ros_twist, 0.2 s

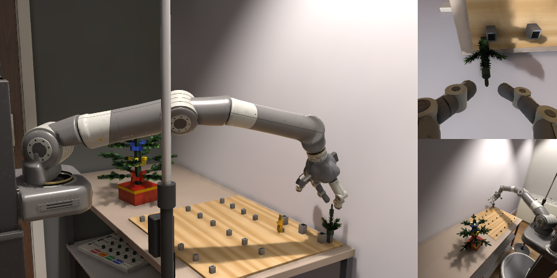R 879 -295 920, 45 7 -89, 0 100 8, 30, tips 0 -28 176, 30 125 157, 0 25 178, -30 124 157. Base. Camera -204 -1408 1436, 48 85 -21, 87 -49 1

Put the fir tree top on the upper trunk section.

twist: {linear: {x: 0.001, y: -0.001, z: -0.066}, angular: {x: 0.00, y: 0.00, z: 0.02}}
gripper: {position: 0.029}
thumb: {thumb_x: 0.000, thumb_y: 0.010, thumb_z: 0.000}
index: {index_x: 0.000, index_y: 0.000, index_z: 0.000}
middle: {middle_x: 0.000, middle_y: -0.010, middle_z: 0.000}
ring: {ring_x: 0.000, ring_y: 0.000, ring_z: 0.000}
cmd_vel: {linear: {x: 0.000, y: 0.000}, angular: {z: 0.00}}
